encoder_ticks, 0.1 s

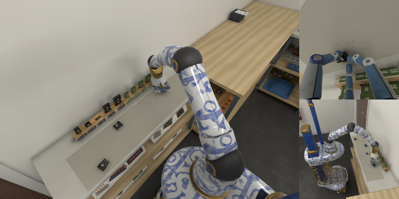R joints 23 49 -1 83 -15 45 -42, 552 -276 25, -2 -21 -98, 88 45 -12, 24, tips 0 -29 146, 2 1 143, -24 14 147. Torso joints 508. Base. Camera 101 283 793, 45 -45 -77, -73 -69 -2
2314,2607,2034,2987,1877,2563,1575,24,0,-29,146,2,1,143,-24,14,147,508,0,0,2048

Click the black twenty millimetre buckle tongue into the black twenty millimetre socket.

2313,2614,2032,2987,1877,2556,1578,24,0,-29,146,2,1,142,-24,14,147,508,0,0,2048
